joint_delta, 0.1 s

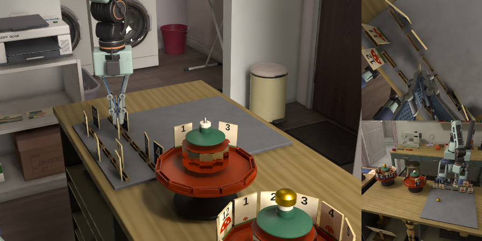R joints 12 36 23 119 -27 31 -40, 447 57 81, 0 0 -100, 95 -32 0, 2. Torso joints 400. Base. Camera 119 -1088 582, 37 84 -40, 91 -42 -3

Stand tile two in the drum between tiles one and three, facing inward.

R551467525485533553459498 B500500500
